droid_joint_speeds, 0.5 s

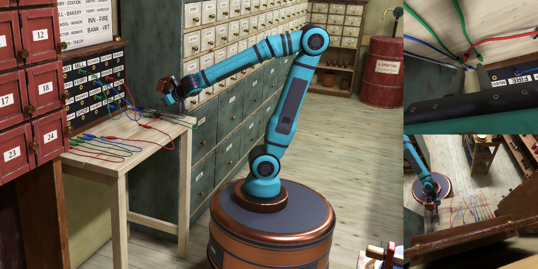R joints -21 -19 138 -58 28 76, 556 98 52, 76 -13 -64, 18 98 1, 27. Camera -354 1794 678, 35 -86 -36, -92 -39 4

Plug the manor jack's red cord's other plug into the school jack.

[0.00, 0.00, 0.01, -0.02, 0.01, 0.03, 0.76]
